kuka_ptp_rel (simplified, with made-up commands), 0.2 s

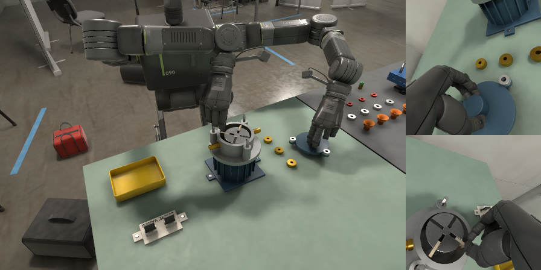R joints 126 -1 -96 89 -98 99 -68, 488 77 970, 0 -1 -100, 90 -43 0, 0, tips 15 39 122, 17 54 124, 6 44 73, -10 40 65, -21 39 59. L joints 124 84 -116 104 109 -53 -30, 471 386 845, 0 0 -100, -73 68 0, 28, tips 15 -25 124, 24 -68 125, 6 -68 125, -10 -43 56, -22 -42 51. Torso joints 175. Base. Camera 1037 -51 1417, -76 10 -65, 17 98 -5

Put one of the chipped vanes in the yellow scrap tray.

R: PTP_REL {A1 -0.34, A2 -0.03, A3 -0.31, A4 0.24, A5 -0.28, A6 -0.25, A7 0.36}
R: SET_thumb({thumb_x -0.1, thumb_y -3.6, thumb_z 1.9})
R: SET_index({index_x -0.6, index_y 3.5, index_z 1.9})
L: GRIP(12.9)
